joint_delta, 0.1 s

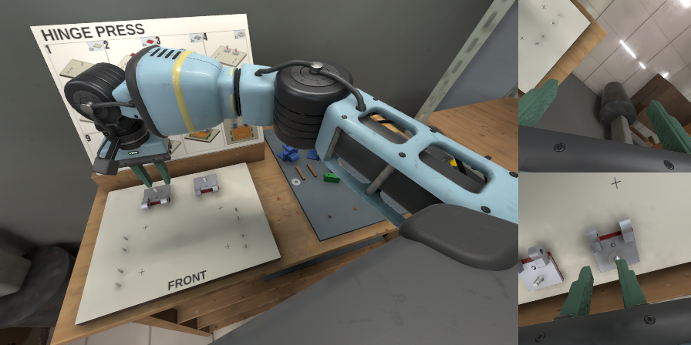R joints 125 -3 -94 61 -84 89 -105, 563 60 73, 0 0 -100, 20 98 0, 30. L joints 153 63 -93 117 -64 107 -99, 399 308 241, -1 0 -100, -42 91 0, 110. Torso joints 372. Base. Head -25 48. Camera 198 -33 422, 61 -28 -74, -42 -91 0

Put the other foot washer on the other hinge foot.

R510596501634503499639500 L500499500500500500501500
